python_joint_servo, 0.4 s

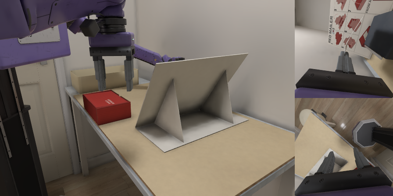R joints 66 47 114 124 32 131 113, 403 -138 994, 0 0 -100, -100 -3 0, 58. L joints 40 61 121 60 159 68 137, 619 379 938, 62 -78 -7, -4 5 -100, 0. Torso joints 786. Base. Camera 547 -584 1112, -14 94 -31, 99 14 -2
right.servo_j([1.160, 0.816, 1.994, 2.157, 0.557, 2.294, 1.968])
right.gripper.move(0.058)
left.servo_j([0.705, 1.061, 2.120, 1.045, 2.766, 1.184, 2.393])
left.gripper.move(0.000)
torso.move(0.786)
base.move(0.000, 0.000, 0.000)

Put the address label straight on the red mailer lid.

right.servo_j([1.160, 0.817, 1.992, 2.157, 0.559, 2.291, 1.969])
left.servo_j([0.710, 1.058, 2.115, 1.040, 2.767, 1.186, 2.392])
left.gripper.move(0.002)
torso.move(0.825)
